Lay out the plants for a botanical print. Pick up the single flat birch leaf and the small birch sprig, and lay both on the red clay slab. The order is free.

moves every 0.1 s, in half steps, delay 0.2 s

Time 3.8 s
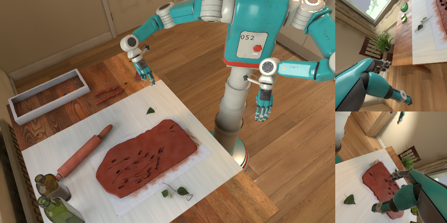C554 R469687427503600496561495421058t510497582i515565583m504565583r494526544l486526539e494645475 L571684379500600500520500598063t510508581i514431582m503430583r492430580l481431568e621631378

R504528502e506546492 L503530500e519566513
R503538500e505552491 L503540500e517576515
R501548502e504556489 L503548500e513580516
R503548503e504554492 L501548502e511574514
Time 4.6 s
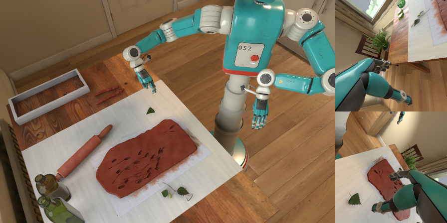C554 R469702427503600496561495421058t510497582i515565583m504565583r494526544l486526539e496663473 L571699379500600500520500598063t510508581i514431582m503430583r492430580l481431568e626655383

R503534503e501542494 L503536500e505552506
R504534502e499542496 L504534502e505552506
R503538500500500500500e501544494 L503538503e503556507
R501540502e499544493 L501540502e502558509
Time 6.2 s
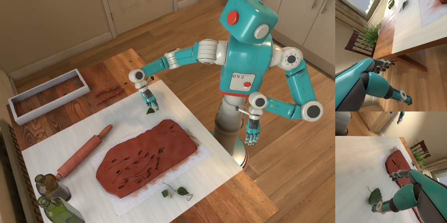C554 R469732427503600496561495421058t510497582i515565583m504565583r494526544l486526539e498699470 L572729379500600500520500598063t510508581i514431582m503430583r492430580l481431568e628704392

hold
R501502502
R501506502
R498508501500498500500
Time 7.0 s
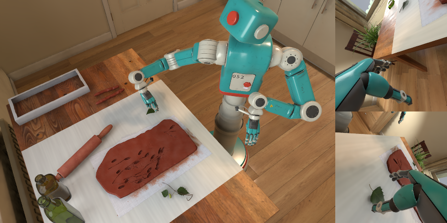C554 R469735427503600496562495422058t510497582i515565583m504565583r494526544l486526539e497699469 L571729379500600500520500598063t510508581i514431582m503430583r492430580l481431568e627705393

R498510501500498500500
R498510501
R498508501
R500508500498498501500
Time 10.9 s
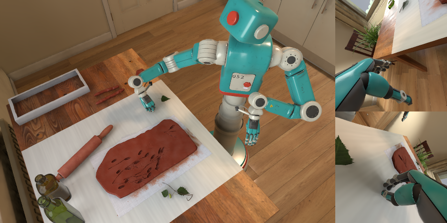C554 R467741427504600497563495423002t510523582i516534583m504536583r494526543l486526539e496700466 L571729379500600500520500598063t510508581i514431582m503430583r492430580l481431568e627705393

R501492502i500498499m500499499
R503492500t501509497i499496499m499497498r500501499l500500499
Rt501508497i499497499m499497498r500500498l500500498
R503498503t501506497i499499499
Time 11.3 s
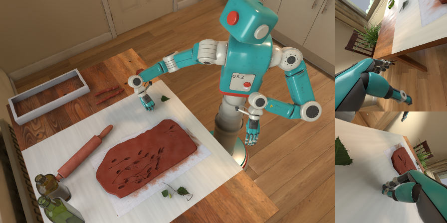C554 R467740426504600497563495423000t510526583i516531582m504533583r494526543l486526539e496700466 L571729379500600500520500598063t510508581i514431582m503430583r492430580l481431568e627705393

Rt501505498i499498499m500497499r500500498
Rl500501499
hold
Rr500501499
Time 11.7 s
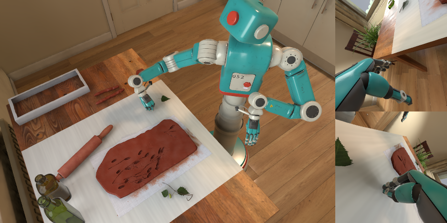C554 R467740427504600497563495423000t509527582i515530582m504532582r494526541l486526537e496700466 L571729379500600500520500598063t510508581i514431582m503430583r492430580l481431568e627705393

hold
hold
hold
R503484500
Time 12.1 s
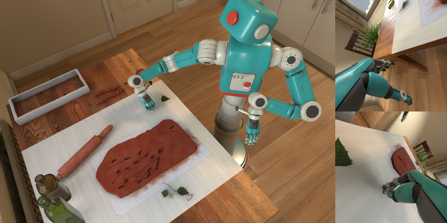C554 R467740427504600497563495423000t509527582i515530582m504532582r494527540l486527537e496700466 L571729379500600500520500598063t510508581i514431582m503430583r492430580l481431568e627705393

R503472500
R503468500
R501470502
R501480502
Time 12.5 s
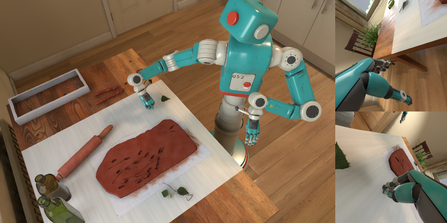C554 R467736427504600497563495423000t509527582i515530582m504532582r494527540l486527537e496699467 L571729379500600500520500598063t510508581i514431582m503430583r492430580l481431568e627705393

hold
hold
hold
R513496516500514500500t501503499i500502501m500501500
R523494528500528500500t501489502i502514503m501514503r500500501l500500501
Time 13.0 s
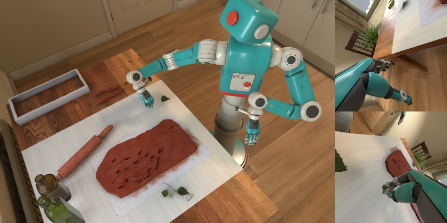C554 R467733426504600497563495423000t509527582i515530582m504532582r494527540l486527537e496698468 L571729379500600500520500598063t510508581i514431582m503430583r492430580l481431568e627705393

R524492532500534500500t500474501i503527502m501528501r499500502
R521494529500534500500t500470500i501529501m500530500
R521498526500534500500i500523498m500521498r500500501l500500501
R520498525498534501500i498514497r500500501l500500501
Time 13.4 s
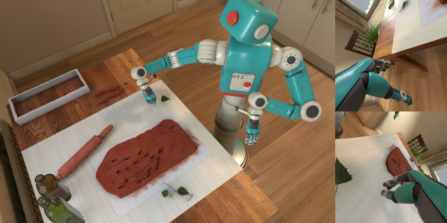C554 R470732431503600496550495413014t510518584i517541585m505544585r494527541l486527537e502700473 L571729379500600500520500598063t510508581i514431582m503430583r492430580l481431568e627705393

R519498523498534501500
R517500525500532500500i499505498r500500501
R519500526500532500500
R521502526500534500500
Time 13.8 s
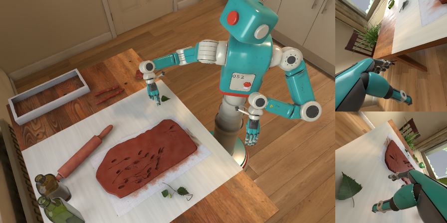C554 R474732436501600495526495404057t509497582i516562584m505565583r493527542l486527538e512703478 L571729379500600500520500598063t510508581i514431582m503430583r492430580l481431568e627705393

R523504528500534500500
R522506531500530500500r500499501
R520506528500518500500
R516506520l501499501
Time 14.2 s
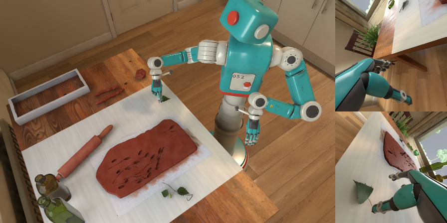C554 R478732442500600495501495400058t509496582i515563584m505565583r493527543l486527538e523704482 L571729379500600500520500598063t510508581i514431582m503430583r492430580l481431568e627705393

R509504511
hold
hold
hold
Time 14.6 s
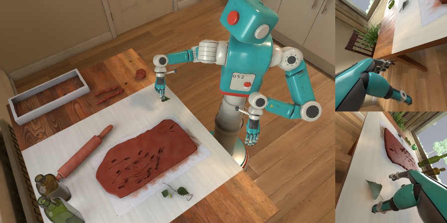C554 R482734446500600495493495400058t509496582i515564584m505565583r493526544l486526539e529704483 L571729379500600500520500598063t510508581i514431582m503430583r492430580l481431568e627705393

hold
R500500500
R498500501
hold
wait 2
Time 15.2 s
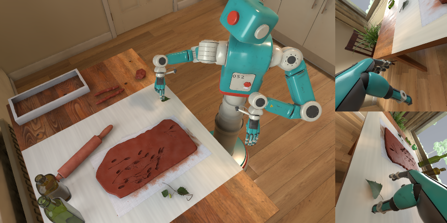C554 R481734446500600495493495400059t509496582i515564584m505565583r493526544l486526539e529704483 L571729379500600500520500598063t510508581i514431582m503430583r492430580l481431568e627705393

R504512502
R506524501
R504526502
R504524502
R503520503
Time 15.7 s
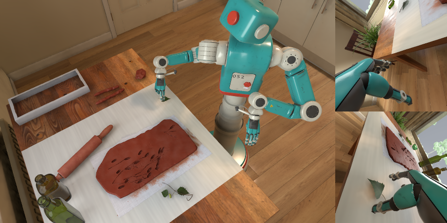C554 R482737446500600495493495400059t509496582i515564584m505565583r493526544l486526539e529705482 L571729379500600500520500598063t510508581i514431582m503430583r492430580l481431568e627705393

R501512502t500502500i500501499m500498500
R502506499
Rt500504500m500495500
R502498499
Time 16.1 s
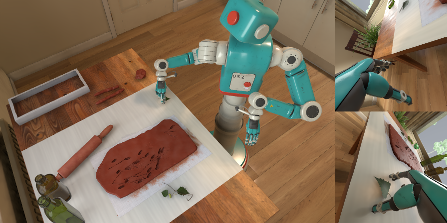C554 R482741446500600495493495400057t510497582i515563584m505565583r493526544l486526539e530706481 L571729379500600500520500598063t510508581i514431582m503430583r492430580l481431568e627705393

R500498497t500505500i501496499m500495500
R500500497t500504500
R500500497t500504500i500504499r500500499
Rt501508500i500504500m500495500r500500498l500500499
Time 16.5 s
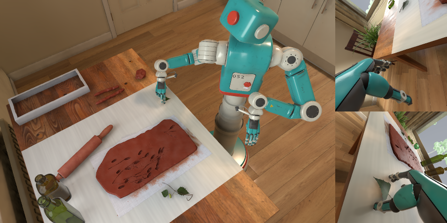C554 R482741445500600495493495400051t510501582i515562584m504560583r493526544l486526539e530706481 L571729379500600500520500598063t510508581i514431582m503430583r492430580l481431568e627705393

R502498499t500504500i500493499r500501500l499500500
R502498496t500504500i500491499m500495500
Rt500504500i500493499m500495500r500500501l500500501
R502500499i500497500
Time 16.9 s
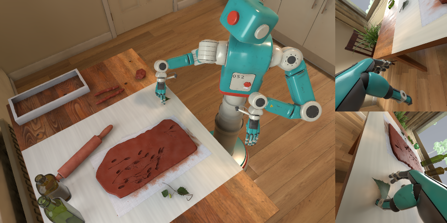C554 R482741445500600495493495400041t510507582i516561584m504555583r493526543l486526539e530706480 L571729379500600500520500598063t510508581i514431582m503430583r492430580l481431568e627705393

R502500499t500504500i500495500
Rt500504499i500496499m500497499r500500499l500500499
Rt500502500i500497500m500499500
Rt500505499i500498499m500496499
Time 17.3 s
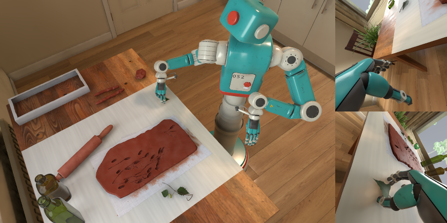C554 R482741444500600495493495400032t510510582i516553583m504551583r494527544l486526540e530706480 L571729379500600500520500598063t510508581i514431582m503430583r492430580l481431568e627705393

Rt500499500i500500501m500501500r500500501l501500500
Rr500500501
Ri500501500
R501496504501502502500t500497500i500501499m500502500
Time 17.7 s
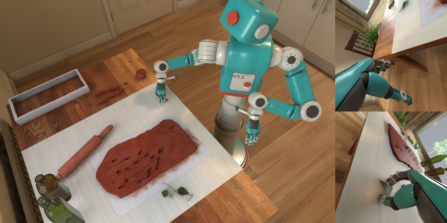C554 R482741444500600495493495400024t510514582i516549582m504548582r494527543l486526539e530706480 L571729379500600500520500598063t510508581i514431582m503430583r492430580l481431568e627705393

R502494509t500500501i500499499m500500501
R501494514498504501500t500501500i500499500
R497492518496506501500i500500501m500499500
R493494516497508500500t500504499i500499500m500498499
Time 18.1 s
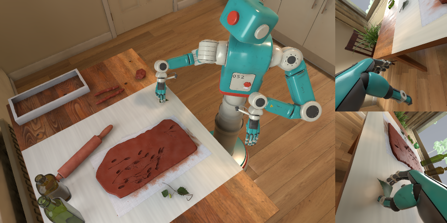C554 R482741444499600496492496400029t510511582i516550582m504551582r494527544l486526539e530706480 L571729379500600500520500598063t510508581i514431582m503430583r492430580l481431568e627705393

R490500513500506500500t500506499i500498500m500497499r500500498l500500499
R490504510500504500500t500503500m500498500r500500499l499500500
R494506505t500504500i500497500m500498500r500500498l500500499
R498504501t500498501i500499500m500500501r500500501l500500501
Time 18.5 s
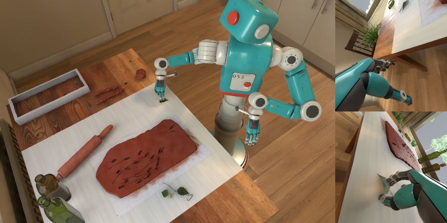C554 R480740448499600494487494401024t510515582i516549583m504548582r494527544l486526539e530705481 L572729379500600500520500598063t510508581i514431582m503430583r492430580l481431568e627705393

R501504502t500499500i500499500
R500504500t500503500i500498500m500499500r500500501
Rt500505499i500497500m500498500r500500499l500500499
R500504497r500500498
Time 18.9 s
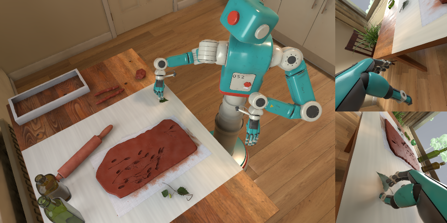C554 R479741448499600494487494401021t510516582i516547583m504547582r494526543l486526539e530706481 L572729379500600500520500598063t510508581i514431582m503430583r492430580l481431568e627705393

Rt500503499m500498500
R502504499t500502500i500498500r500500498l500500498
R502504499t500502500m500499500
R500504500i500498500
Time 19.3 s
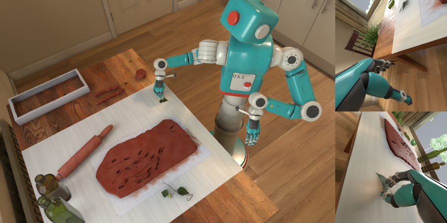C554 R479741447499600494487494401014t510521581i516545582m504544582r494527542l486526538e529706481 L572729379500600500520500598063t510508581i514431582m503430583r492430580l481431568e627705393

R500504500t500502499m500499500r500501499l500501499
Rt500503499
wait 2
Rt500502500l501500501
R501504504t500499500i500501500m500501500r500500501l501499502
R502504506498500501500t500496501i500502501m500502501r500499502l500499503
R502504506491500502500t500495501i500502501m500503501r500499502
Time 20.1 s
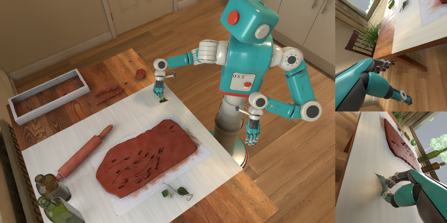C554 R479741447499600494487494401012t510521581i516543582m504543582r494527540l486527536e529706480 L572729379500600500520500598063t510508581i514431582m503430583r492430580l481431568e627705393

R501504504488500502500i500502500r500499502l500500501
R500506503488500502500t500499500i500501500m500501501l500500501
R501506502490500500500m500500501r500500501
R502504499493500501500t500502500
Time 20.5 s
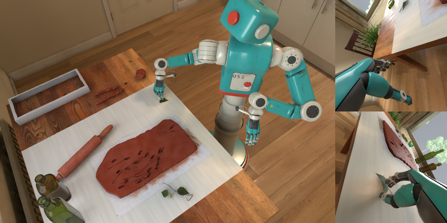C554 R479741447498599489487488402018t510517582i516544583m504545582r494526542l486526539e530706480 L572729379500600500520500598063t510508581i514431582m503430583r492430580l481431568e627705393

R500504497496500501500t500504499i500499500m499500500
R500504497494500499500t500507499i500498500m500499500r500500499l500500499
R500504497494500499500i500497499r500500498l501500498
Rm500499500
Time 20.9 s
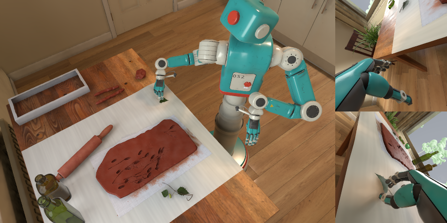C554 R479741447497599483487483402018t510516582i516545583m504544583r494526543l486526539e531707480 L572729379500600500520500598063t510508581i514431582m503430583r492430580l481431568e627705393

Rt500505499m500499500
Rr500501499l500500499
hold
hold
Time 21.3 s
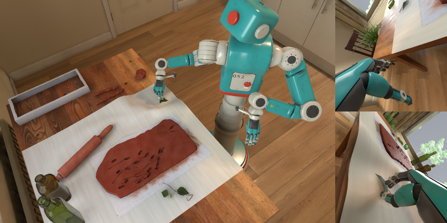C554 R479741446497598481487481403013t510520582i516542582m504543582r494526541l486526538e531707479 L572729379500600500520500598063t510508581i514431582m503430583r492430580l481431568e627705393

Rl500501499
hold
R503502503t500503499
R502500506503500500500t500501500i500501501m500501501r500500501l500500501
R501498507507500499500t500494501i500506501m500504501l500500502
R502496506509500498500t500495501i500504501m500502501
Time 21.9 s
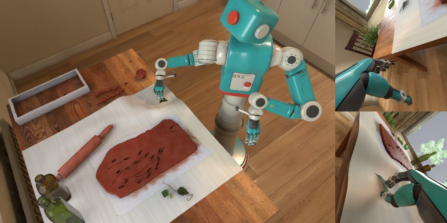C554 R479741447497598481487481403012t510520582i516542582m504544582r494527540l486527536e531707479 L572729379500600500520500598063t510508581i514431582m503430583r492430580l481431568e627705393

R503494503512500498500t500490500i500508500m500508500r500500501l500500501
R501492502513500500500t500495500i500504500m500504500r500500501l500500501
R500492497512500498500t500491500i500508500m500508500
R501496494512500498500t500497500i500503500m500503500r500499502l500499501
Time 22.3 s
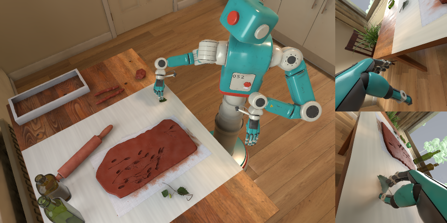C554 R479740447498599487486487402022t510515582i516547583m504547583r494527542l486527538e531706480 L571729379500600500520500598063t510508581i514431582m503430583r492430580l481431568e627705393

R501498494t500492500i500507500m500507500
R502500496t500498500i500502500m500503500
Rt500494500i500506500m500506500
R502500499
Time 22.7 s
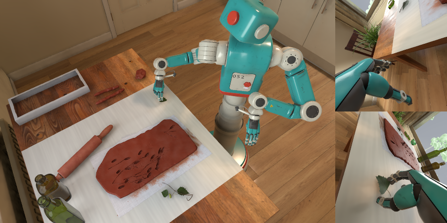C554 R479740447498600495486495401036t510508582i516554583m504554583r494526543l486526539e529705481 L571729379500600500520500598063t510508581i514431582m503430583r492430580l481431568e627705393

R500500500
hold
R501500502
hold
